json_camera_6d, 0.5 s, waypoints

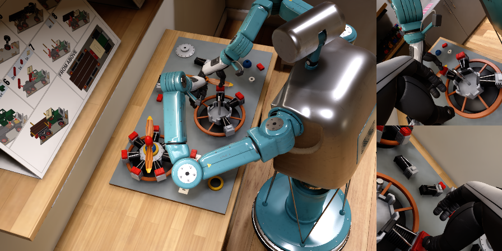R 96 -160 1735, 8 60 80, -99 -5 13, 41, tips 14 18 124, 21 75 126, 4 75 125. L 34 -87 1566, 7 59 80, -49 72 -48, 28, tips 15 -25 125, 22 -68 126, 4 -68 126. Base. Camera 1427, -7 -59 -81
{"right": {"position": [0.096, -0.160, 1.735], "rotation": [-0.116, 0.801, -0.587, -0.990, -0.046, 0.134], "gripper": 0.041, "thumb": [0.014, 0.018, 0.124], "index": [0.021, 0.075, 0.126], "middle": [0.004, 0.075, 0.125]}, "left": {"position": [0.034, -0.087, 1.566], "rotation": [0.866, 0.362, -0.344, -0.494, 0.722, -0.485], "gripper": 0.028, "thumb": [0.015, -0.025, 0.125], "index": [0.022, -0.068, 0.126], "middle": [0.004, -0.068, 0.126]}, "base": [0.000, 0.000, 0.000]}

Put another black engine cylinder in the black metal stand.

{"right": {"position": [0.098, -0.152, 1.747], "rotation": [-0.117, 0.804, -0.582, -0.990, -0.052, 0.128], "gripper": 0.040, "thumb": [0.016, 0.020, 0.125], "index": [0.021, 0.075, 0.126], "middle": [0.004, 0.075, 0.125]}, "left": {"position": [0.034, -0.088, 1.566], "rotation": [0.866, 0.362, -0.345, -0.494, 0.722, -0.485], "gripper": 0.029, "thumb": [0.015, -0.025, 0.124], "index": [0.022, -0.069, 0.126], "middle": [0.004, -0.068, 0.126]}, "base": [0.000, 0.000, 0.000]}
